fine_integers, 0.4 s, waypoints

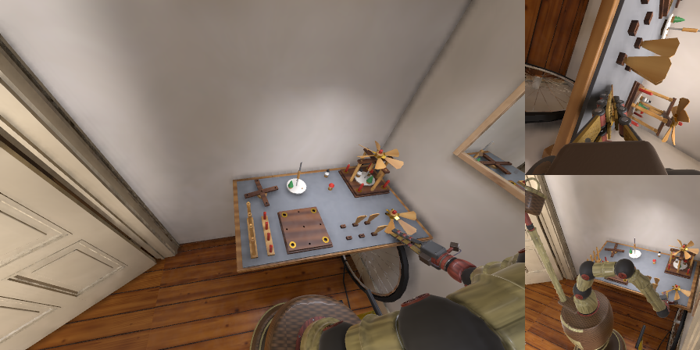R 440 -434 43, 83 27 -50, 34 46 82, 2. Base. Camera 54 186 826, 69 2 -72, 2 -100 0
43955,-43439,4303,9843,20012,9019,171,0,0,0

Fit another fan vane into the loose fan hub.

44479,-43731,4138,9849,20008,9020,33,10,-1,0
